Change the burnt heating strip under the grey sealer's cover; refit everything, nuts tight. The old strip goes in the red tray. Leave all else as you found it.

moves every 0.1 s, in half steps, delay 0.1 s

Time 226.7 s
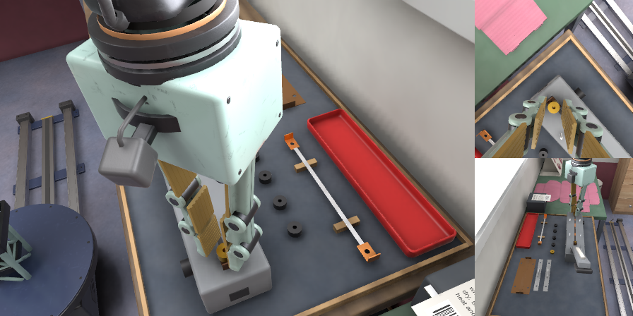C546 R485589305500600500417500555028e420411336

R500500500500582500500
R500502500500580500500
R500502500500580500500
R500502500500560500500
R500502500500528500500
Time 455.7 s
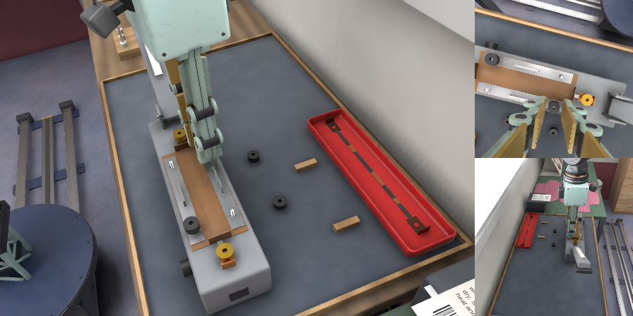C546 R477589346500600500449500586028e420402361

R500500500500418500500
R500500500500418500500
R500500500500418500500
R500500500500420500500
R500500500500440500500
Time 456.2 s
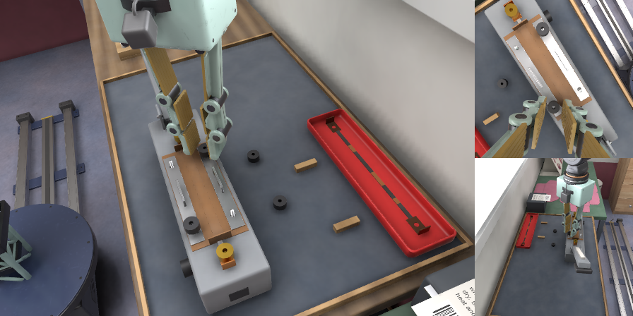C546 R477589346500600500404500527028e420402361

R500500500500472500500
hold
R500500500500500500473
hold
hold
hold
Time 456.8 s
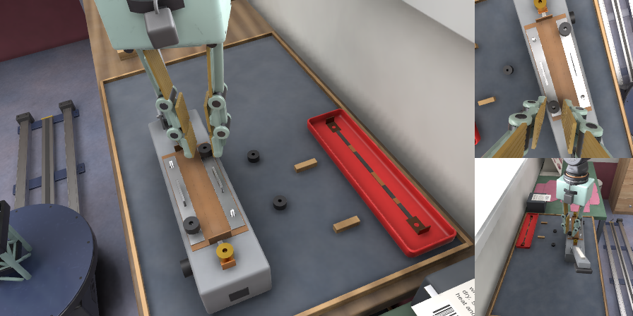C546 R477589346500600500400500507027e420402361

hold
hold
hold
hold
R500500500500520500500
R500500500500540500500
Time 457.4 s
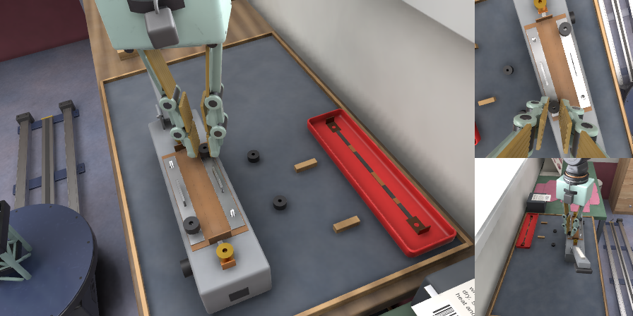C546 R477589346500600500400500509018e420402361

R500500500500548500500
R500500500500544500500
R500500500500530500500
hold
hold
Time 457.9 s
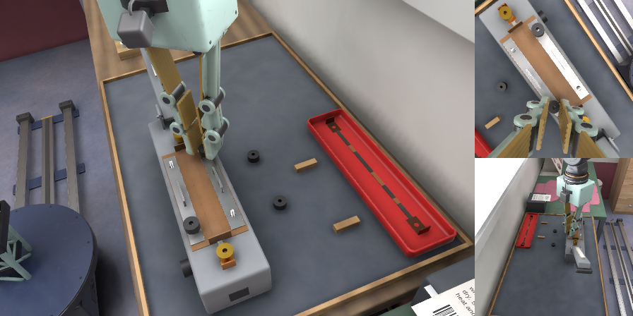C546 R477589346500600500409500541018e420402361

hold
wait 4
R500500500500502500510
R500500500500502500509
hold
hold
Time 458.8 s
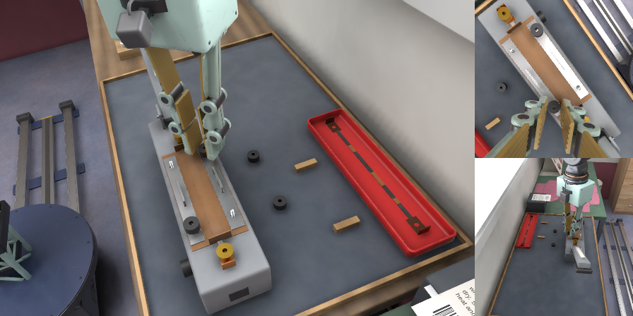C546 R477589346500600500409500542027e420402361

hold
hold
R500488500
R500476500500498500500
R502470499500490500500
R505478497501478502507
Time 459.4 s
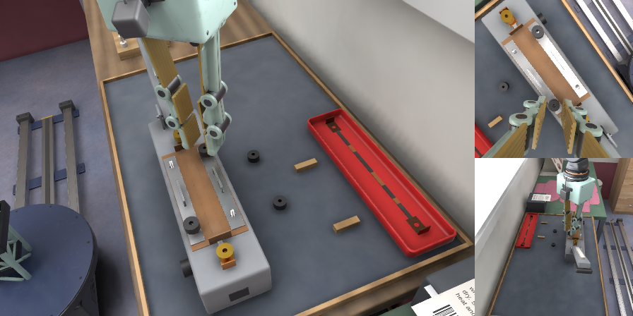C546 R477586346500600500409501541027e418400361

R519488489501466502500
R537494480500454500500
R555498471500440500500
R565500465500428500500
R569502463500424500500
